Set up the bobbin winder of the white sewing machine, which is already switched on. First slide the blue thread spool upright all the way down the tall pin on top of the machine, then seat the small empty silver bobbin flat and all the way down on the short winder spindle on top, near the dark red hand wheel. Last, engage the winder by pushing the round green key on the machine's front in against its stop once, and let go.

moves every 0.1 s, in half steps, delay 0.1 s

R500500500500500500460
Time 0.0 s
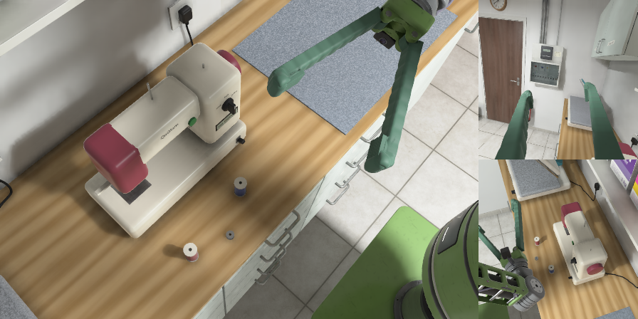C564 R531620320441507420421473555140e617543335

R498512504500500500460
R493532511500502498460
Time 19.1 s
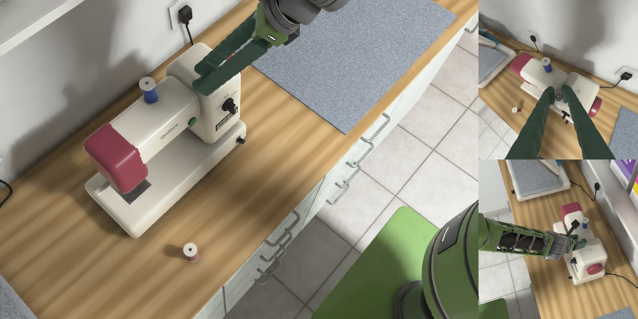C564 R487683389441580504508500600019e594554337

R489504562
R491502545
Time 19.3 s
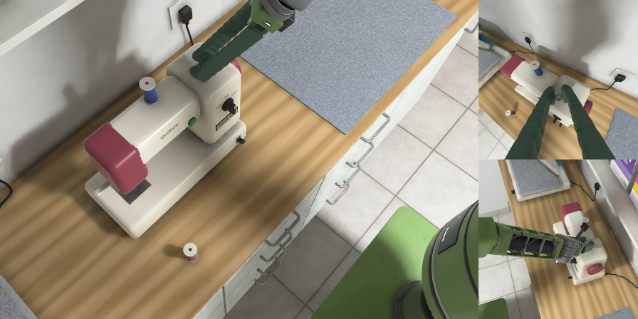C564 R486683395441580505509500600019e592557342

R494502531
R496500515
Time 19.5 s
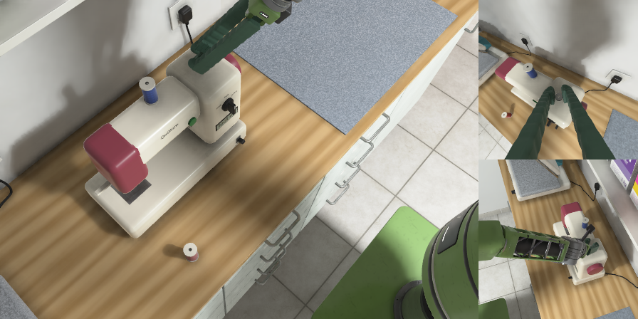C564 R485684401440580505509500600019e591559345

R498500504
hold
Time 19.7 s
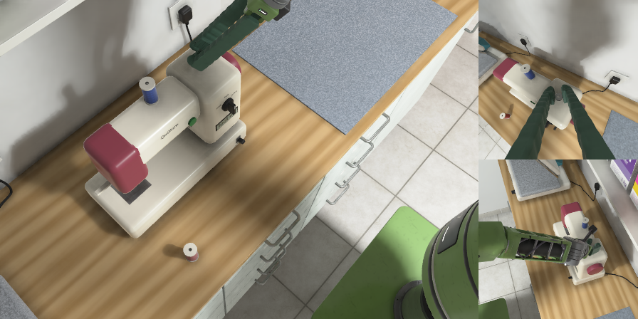C564 R484684403440580506509500600019e591560346

hold
hold
R502504498
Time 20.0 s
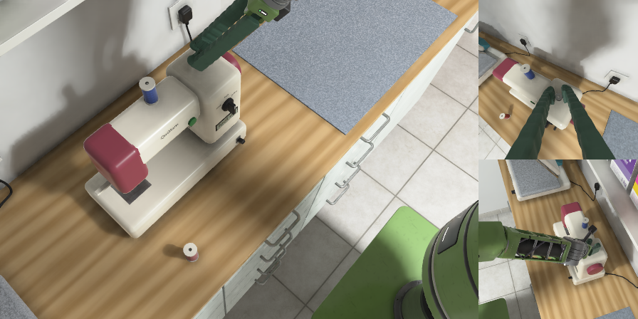C564 R484684403440580506510500600019e591560346

R502508498
R502510498
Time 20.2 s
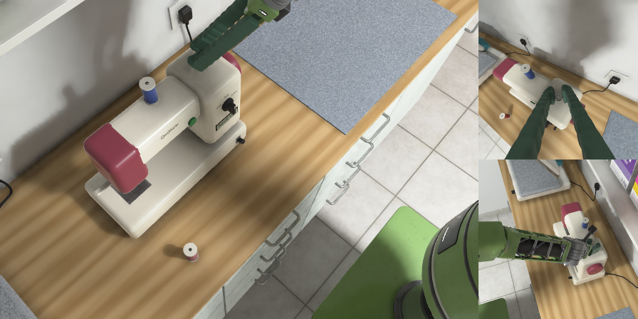C564 R484684403440580506510500600019e591560346

R500510500
R500510500
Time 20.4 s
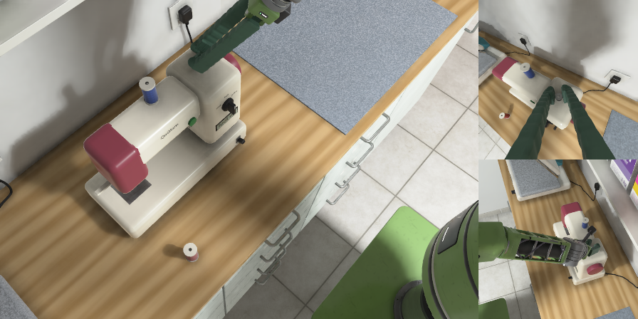C564 R484685402440580506509500600019e591560346

R500510500
R500510500
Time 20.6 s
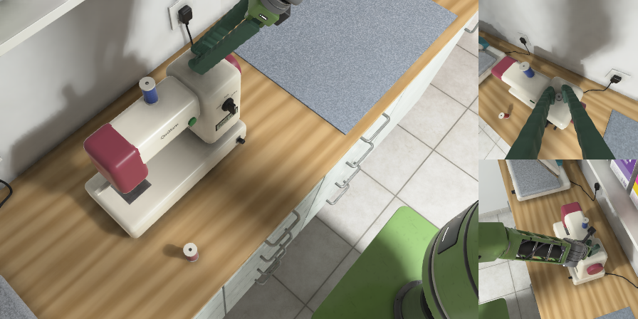C564 R484686402440580506510500600019e590561346

R500510500
R500510500
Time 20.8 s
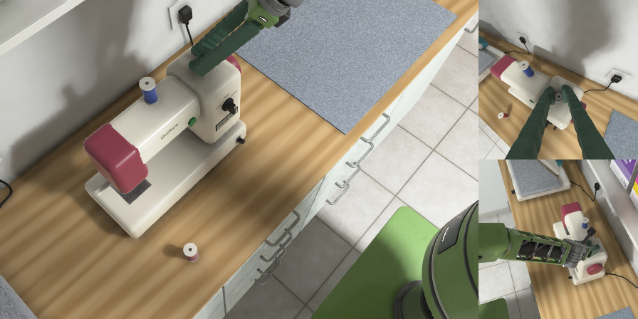C564 R484688402440580506510500600019e590561347

R500508500
R500506500
